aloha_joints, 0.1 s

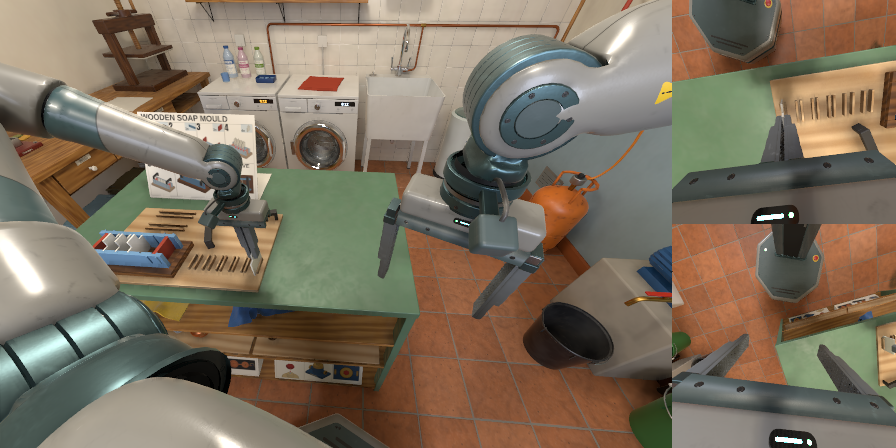R joints 127 14 -99 126 -59 70 -76, 362 12 1118, 0 0 -100, 0 100 0, 128. L joints -27 113 5 134 89 -59 75, 386 431 926, 0 0 -100, -41 91 0, 3. Torso joints 709. Camera 126 41 1438, 63 34 -70, 47 -88 0
[-0.475, 1.972, 0.089, 2.343, 1.546, -1.029, 1.313, 0.02, 2.222, 0.237, -1.736, 2.207, -1.036, 1.221, -1.322, 1.00, 0.709]

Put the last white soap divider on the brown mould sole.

[-0.392, 1.962, 0.061, 2.346, 1.591, -1.068, 1.279, 0.00, 2.222, 0.236, -1.736, 2.208, -1.036, 1.221, -1.321, 1.00, 0.709]
